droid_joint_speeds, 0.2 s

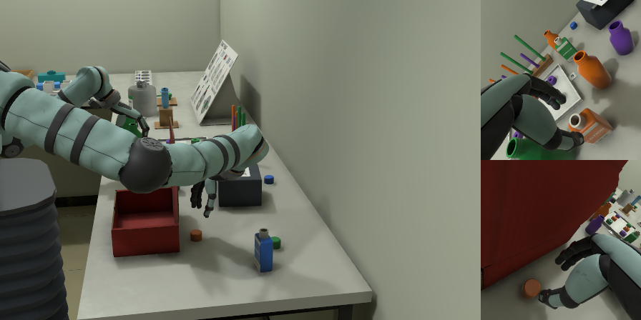R joints 57 44 -52 71 135 -96 -33, 477 -163 853, -28 -2 -96, -9 100 0, 41, tips 13 13 105, 18 67 105, 3 67 105. L joints 11 23 11 121 67 -111 33, 440 306 883, 0 -2 -100, -98 21 0, 46, tips 12 -10 104, 18 -69 105, 4 -69 106. Torso joints 262. Base. Camera 78 -1243 1383, 39 85 -34, 91 -42 0

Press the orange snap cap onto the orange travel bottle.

[0.00, 0.01, 0.00, 0.01, 0.00, 0.00, 0.01, 0.48, 0.000, 0.000, 0.000, 0.000, 0.000, 0.000, 0.000, 0.000, 0.000, 0.00, 0.00, 0.00, 0.00, 0.00, 0.00, 0.00, 0.43, 0.000, 0.000, 0.000, 0.000, 0.000, 0.000, 0.000, 0.000, 0.000, 0.000, 0.000, 0.000, 0.00]
